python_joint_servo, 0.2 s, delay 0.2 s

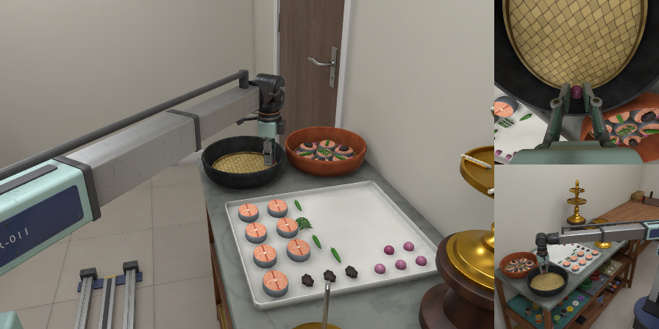R joints 44 88 254 242 0 -88 -105, 735 -664 59, 0 0 -100, 87 -49 0, 22. Torso joints 613. Base. Camera -326 -384 647, 86 -17 -48, -21 -98 -3
arm.servo_j([0.769, 1.534, 0.254, 0.242, -0.005, -1.536, -1.827])
arm.gripper.move(0.022)
torso.move(0.613)
base.move(0.000, 0.000, 0.000)

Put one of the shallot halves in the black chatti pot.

arm.servo_j([0.769, 1.502, 0.254, 0.242, -0.005, -1.504, -1.827])
arm.gripper.move(0.020)
